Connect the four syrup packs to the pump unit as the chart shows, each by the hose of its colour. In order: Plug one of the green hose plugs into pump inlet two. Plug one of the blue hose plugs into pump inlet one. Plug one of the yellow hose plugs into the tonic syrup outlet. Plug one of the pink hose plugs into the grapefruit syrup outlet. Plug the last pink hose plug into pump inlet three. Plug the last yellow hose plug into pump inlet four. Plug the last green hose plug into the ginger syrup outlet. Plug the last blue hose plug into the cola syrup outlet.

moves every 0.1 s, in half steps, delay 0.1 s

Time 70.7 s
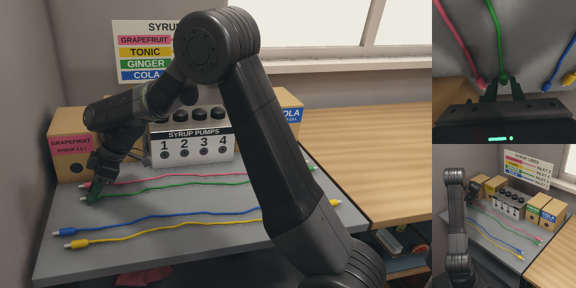C531 R423643414454588488526500403028e500531371

hold
hold
R502498499500500500472
hold
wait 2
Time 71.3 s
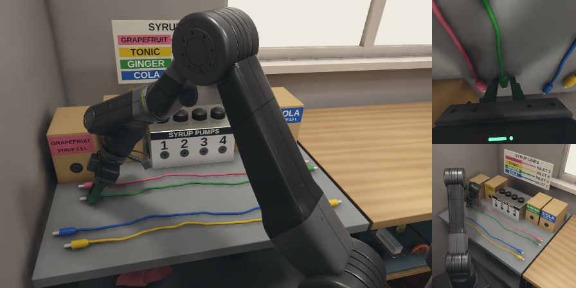C531 R423644414455588488525500403028e500531371

hold
hold
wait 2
R507488501500504500500
R516474506500510500500
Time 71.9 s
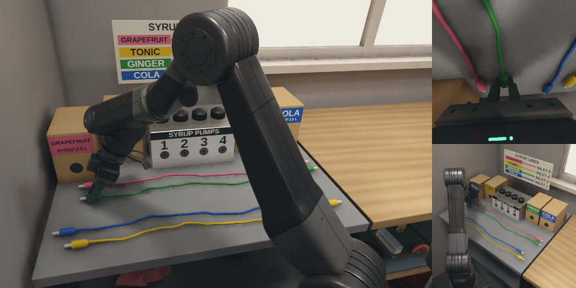C531 R423643415455588489524500403016e500531370

R527456512500520500500
R536446517500528500500
R542448521500532500500
R545460522502534499500
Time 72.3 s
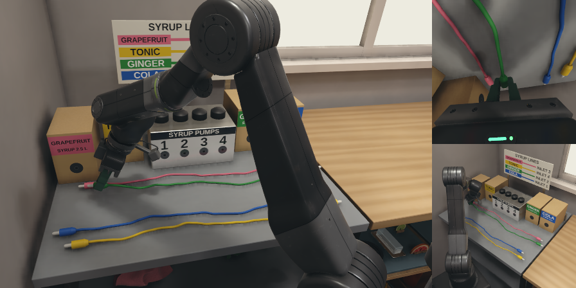C531 R430633418453588497505500400016e509524366

R547478521502536499500
R548492520500536500500
R549498522500536500500
R550500524500538500500
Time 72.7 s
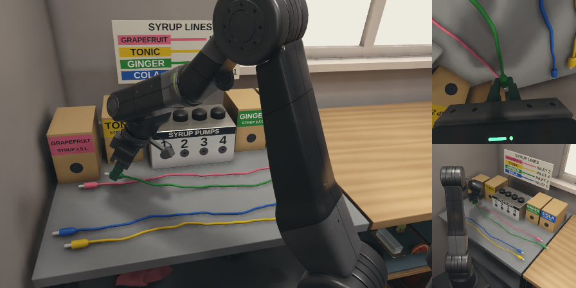C531 R440631423454588510478500402016e515520363

R549500522500538500500
R551500521502536499500
R551500521502536499500
R551500521500538500500
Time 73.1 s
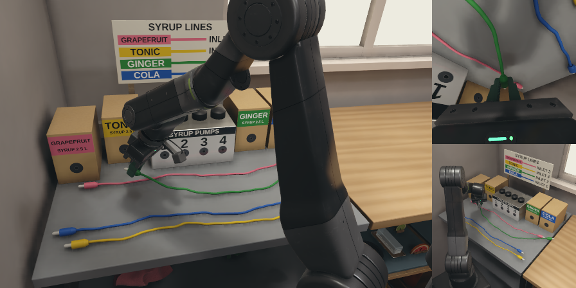C531 R451631428459588523452500412016e520518361

R552500523500538500500
R552500523500538500500
R553500520500538500500
R553500520500538500500
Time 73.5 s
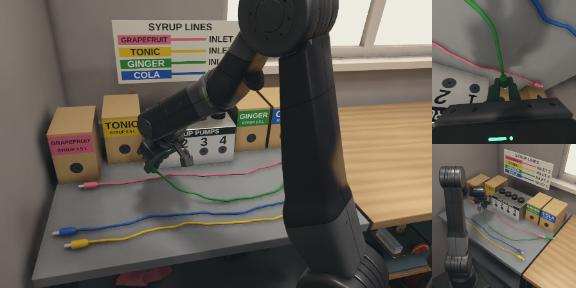C531 R462631433467589533429500429016e523517360

R553500520502538499500
R553502520502536499500
R552502523500536500500
R551504525500538500500
